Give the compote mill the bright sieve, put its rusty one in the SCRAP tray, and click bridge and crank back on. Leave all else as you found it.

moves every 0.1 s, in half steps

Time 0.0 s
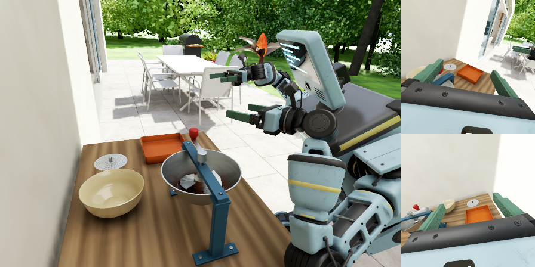C525 R518554505407509465466507594110e617568582 L528555405423507563563508577110e567617331

hold
R504500501498498499500 L496492501498500499500
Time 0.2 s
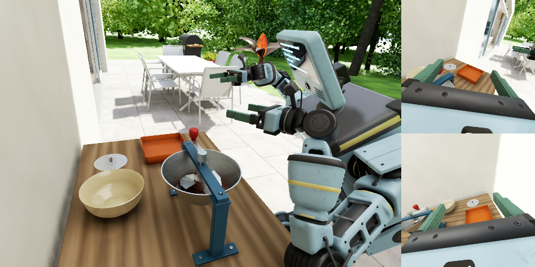C525 R518555505407509465466507594110e617568582 L528555405423507563563508577110e567617331

R508500501496494499495 L490478498494500498500
R516500502492488497500 L483460500490502498500
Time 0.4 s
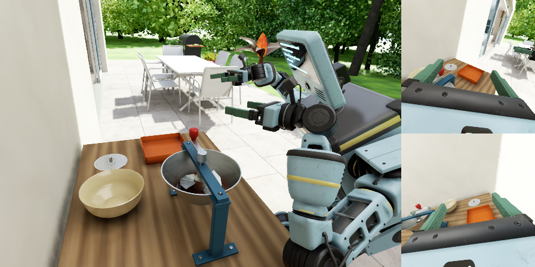C525 R519555505408509462463509592105e618570583 L527552405423509563564509577110e566614331

R527502501489480496496 L474444501485502499497
R532502501489474496500 L466428500480502497500
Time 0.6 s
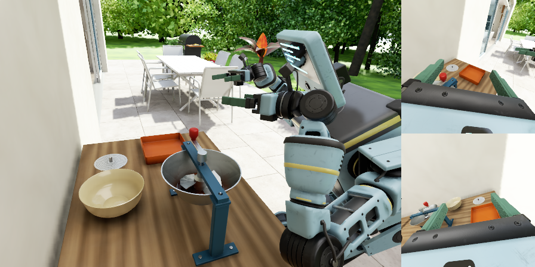C525 R523555505412508454455514588101e618577584 L523545405424514563564514575107e563607332

R533500501489474496495 L459418502476502496500
R535500502489472494500 L456414503472502494500
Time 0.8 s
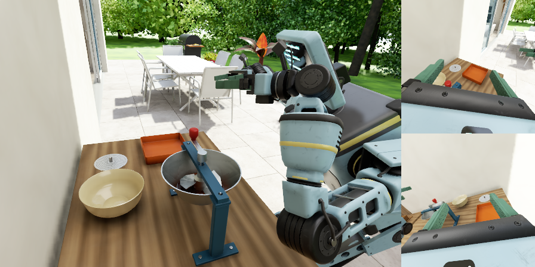C525 R527555505417508445447518583096e618586585 L519536405424521562565520573107e560595334

R535504502490470492494 L455418507469504493496
R536506500495470492500 L458426510467504490500
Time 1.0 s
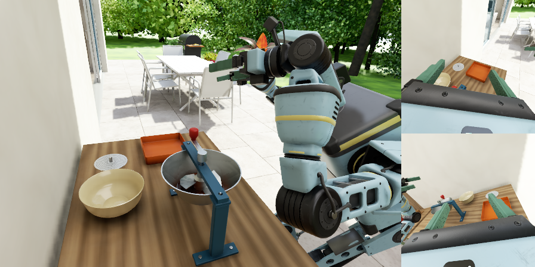C525 R530556505424509436438523575090e618594585 L514527406426531560568526569103e558582338

R534506500499472491496 L459440513465504490500
R529506498502476490500 L465460515465504490500
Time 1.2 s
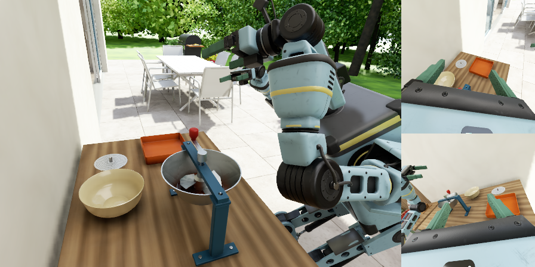C525 R534556505431511428432525569086e617598584 L509521408429542556570532564103e558569343

R520508497505482491493 L472478518466504488495
R516512497510486489500 L479498522469504487500
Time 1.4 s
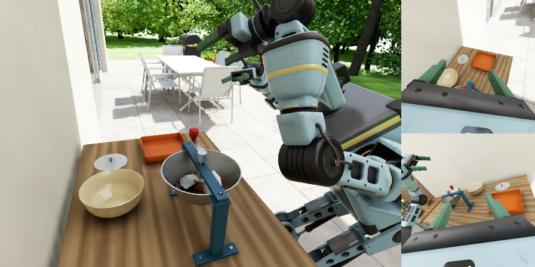C525 R536557505436515424429525565079e617599584 L507520410433553552573536558098e558561349

R516516497516488485493 L485514524469506485497
R512514496516490486500 L493520519475504487500
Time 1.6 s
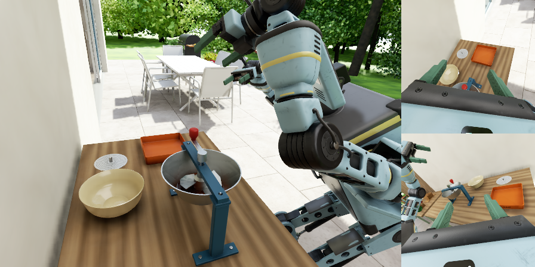C525 R538559505441524423427526564072e617595585 L505522413437562547576538552095e559555354

R505510498512496491500 L498514512486502493500
R503506499508500495500 L500512506492502497500
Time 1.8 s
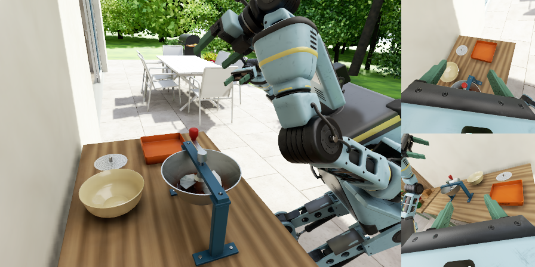C525 R538560505442528423427525564072e617592585 L505523414439565544578539550095e559553356

R501504498506500496500 L501512504495502496500
R501504498506500496500e496490499 L502512505495502496500e503496499
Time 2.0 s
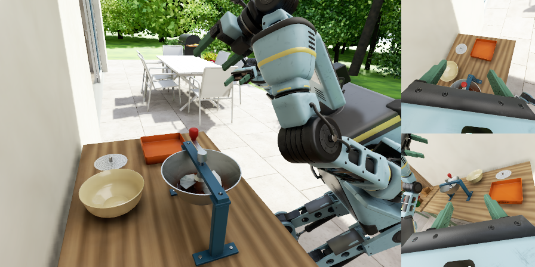C525 R538560504443531424428525564072e618590585 L506524414440567544579538548095e559553357

R500506500506500496500e496490499 L502510507495502496500e505494498
R500504500506500496500e500488500 L502510507495502496500e501496503
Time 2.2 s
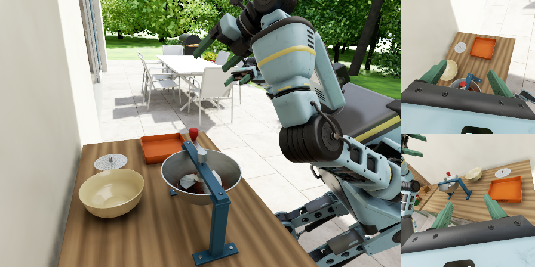C525 R538561504444533425428525565072e617589585 L506525415441569543579538547095e559552356

R500506500506500496500e498490499 L502510507495502496500e501496504
R500504500506500496500e494494500 L502512507494500498500e502498501
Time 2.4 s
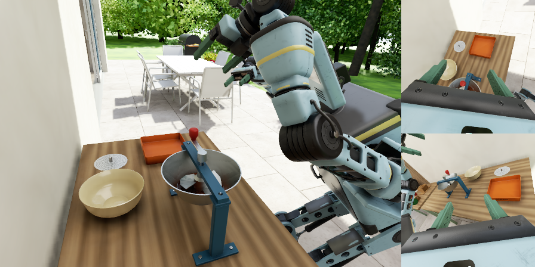C525 R539561504444536425428525565072e617588585 L506527416443571542580538546095e559552357

R501506498506500496495e490496498 L501512504492500497497e500498506
R503508499511500493500e460520494 L505522510490504492500e499498508
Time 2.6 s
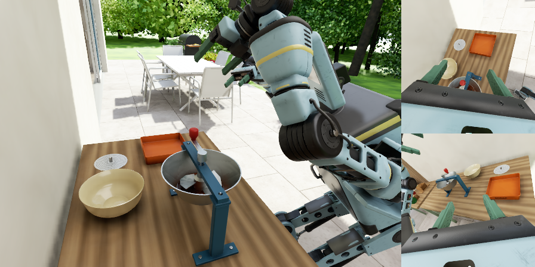C525 R539562504445539426429524566067e616588585 L506528416444572540581539544092e560552357

R501516498517502489500e423540483 L512542519488506487500e501496503
R495520496520504486496 L515556523484506486500e500498500
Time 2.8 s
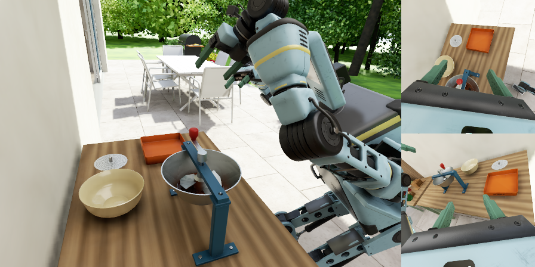C525 R538564504446546430431523568063e608592583 L508534419449577537584536540092e560551358

R494520494523508483500 L523568523481510481500e501498496
R496522494528510482496 L537580528481514476494e499502496
